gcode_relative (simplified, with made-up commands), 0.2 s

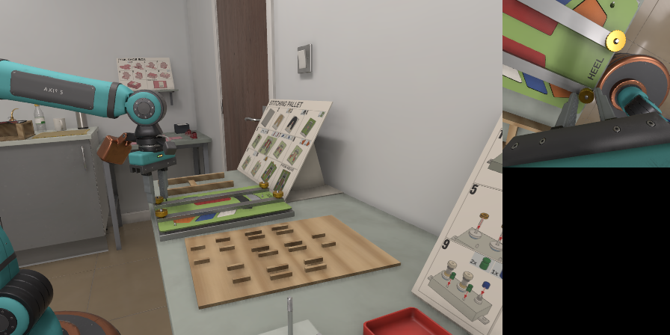R 399 -195 52, 0 -1 -100, -94 -35 0, 32. Camera 112 -980 310, 58 78 -24, 79 -61 -4

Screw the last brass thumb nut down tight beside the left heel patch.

G91 G1 X0.0 Y0.0 Z0.0 A0.0 B0.0 C-16.0 S20.9
